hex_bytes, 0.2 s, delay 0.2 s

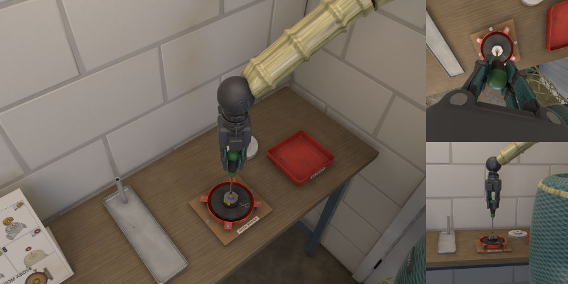R 52 787 620, 1 100 0, 100 -1 6, 27. Base. Camera 1042, 0 76 65, 100 0 0

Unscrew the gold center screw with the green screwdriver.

7FA80B8428007FF820D80800800800
